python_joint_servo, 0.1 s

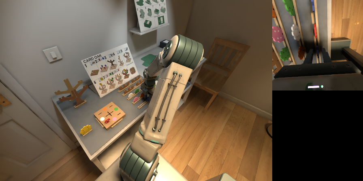R joints 80 35 33 114 -30 40 -118, 334 -372 39, 0 0 -100, -100 0 0, 30. Torso joints 509. Base. Camera -18 93 684, 51 -50 -70, -70 -72 0
arm.servo_j([1.396, 0.618, 0.583, 1.981, -0.528, 0.694, -2.056])
arm.gripper.move(0.030)
torso.move(0.509)
base.move(0.000, 0.000, 0.000)

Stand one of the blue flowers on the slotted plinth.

arm.servo_j([1.397, 0.617, 0.583, 1.985, -0.528, 0.692, -2.056])
arm.gripper.move(0.000)
